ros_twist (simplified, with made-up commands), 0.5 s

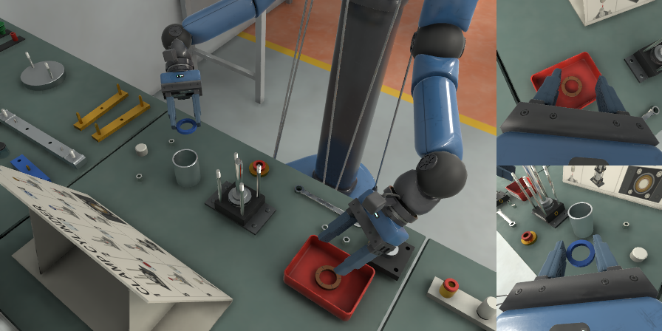R 468 -181 931, 63 63 -46, 71 -70 0, 48. L 573 277 935, 57 -42 -70, -60 -80 0, 60. Base. Camera 977 389 1599, -54 -41 -74, -59 80 -1

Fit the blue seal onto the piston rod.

right_twist: {linear: {x: 0.077, y: 0.216, z: 0.145}, angular: {x: 0.00, y: 0.00, z: 0.00}}
right_gripper: {position: 0.038}
left_twist: {linear: {x: -0.125, y: -0.136, z: 0.055}, angular: {x: -0.31, y: -0.36, z: -0.23}}
left_gripper: {position: 0.052}
cmd_vel: {linear: {x: 0.000, y: 0.000}, angular: {z: 0.000}}
